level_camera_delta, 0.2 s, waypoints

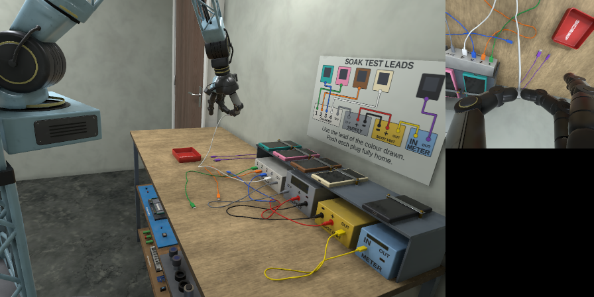R 46 233 1160, 24 93 26, -65 -5 76, 4, tips 0 -16 158, 30 95 176, 0 11 160, -30 95 176. Base. Camera 489, 2 32 95, 100 -7 0

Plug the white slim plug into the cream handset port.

R511484449500500501496t500512493i500500499m500481488r500500500 B500500500
